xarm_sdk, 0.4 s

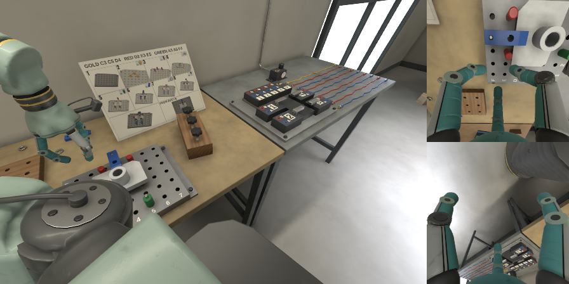R 416 -174 285, 0 0 -100, 0 100 0, 142, tips 0 -82 147, 71 41 147, -71 41 147. L 90 536 132, 0 0 -100, 29 -96 0, 47, tips 0 32 147, 28 -16 147, -28 -16 146. Base. Head 41 43. Camera 87 55 469, 55 48 -68, 66 -75 0
right.set_servo_cartesian([415.8, -173.9, 284.9, 180.0, -0.1, -180.0])
right.set_gripper_position(850)
right.move_thumb(0.0, -81.8, 146.7)
right.move_index(70.7, 40.8, 146.7)
right.move_middle(-70.7, 40.8, 146.7)
left.set_servo_cartesian([89.9, 535.6, 131.8, 179.9, -0.1, 16.8])
left.set_gripper_position(284)
left.move_thumb(0.0, 31.6, 146.8)
left.move_index(27.5, -15.8, 146.6)
left.move_middle(-27.7, -15.6, 146.4)
base.move(0.0, 0.0, 0.0)
head.move(41.0, 43.0)

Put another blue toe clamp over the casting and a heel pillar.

right.set_servo_cartesian([417.0, -173.9, 284.2, 180.0, -0.1, -180.0])
left.set_servo_cartesian([91.0, 535.9, 131.6, 180.0, -0.1, 16.8])
left.set_gripper_position(282)
left.move_index(27.0, -15.5, 146.0)
left.move_middle(-28.3, -15.7, 146.5)
base.move(-100.1, 43.9, 0.0)
